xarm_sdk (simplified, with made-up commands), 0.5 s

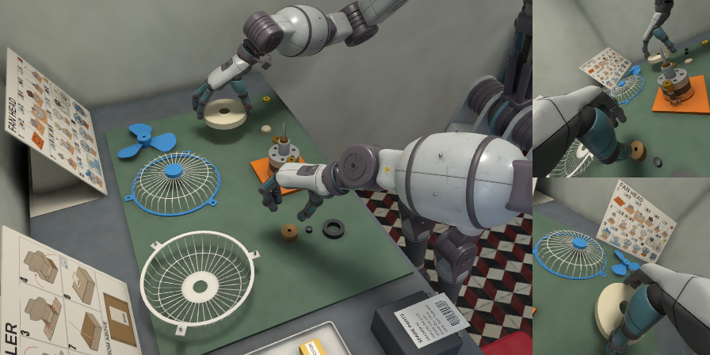R 624 -359 90, -2 1 -100, 95 -31 -2, 119, tips 21 -5 154, 30 138 149, 6 140 148. L 632 72 103, 14 -16 -98, -65 73 -21, 44, tips 21 -26 153, 34 -90 154, 9 -90 154. Base. Camera 943 701 844, -28 -68 -68, -92 40 -2
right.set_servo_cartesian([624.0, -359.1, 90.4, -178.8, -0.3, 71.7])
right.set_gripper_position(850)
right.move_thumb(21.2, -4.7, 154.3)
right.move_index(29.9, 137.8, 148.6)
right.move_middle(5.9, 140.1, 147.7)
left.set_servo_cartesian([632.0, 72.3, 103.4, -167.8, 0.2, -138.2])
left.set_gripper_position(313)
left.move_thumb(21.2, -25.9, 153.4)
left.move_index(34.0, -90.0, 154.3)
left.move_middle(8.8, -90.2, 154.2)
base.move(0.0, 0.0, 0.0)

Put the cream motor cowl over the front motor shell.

right.set_servo_cartesian([591.7, -260.3, 163.5, -178.1, -0.7, 91.5])
right.set_gripper_position(773)
right.move_thumb(21.3, 0.0, 155.3)
right.move_index(29.7, 133.8, 149.5)
right.move_middle(5.9, 139.5, 148.0)
left.set_servo_cartesian([632.1, 72.1, 103.3, -167.8, 0.1, -138.2])
left.set_gripper_position(312)
left.move_thumb(21.1, -25.9, 153.4)
left.move_middle(8.8, -90.1, 154.2)
base.move(0.0, 0.1, 0.0)
